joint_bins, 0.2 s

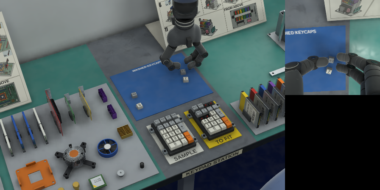R joints 109 12 -127 83 -59 21 -108, 868 -23 875, 0 0 -100, 0 -100 0, 18, tips 0 -21 158, 15 19 160, -15 20 160. Torso joints 656. Camera -237 438 1964, 67 -19 -72, -31 -95 -3

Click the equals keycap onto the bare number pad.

126 127 128 127 129 127 128 31 128 128 128 128 128 128 128 128 128 128
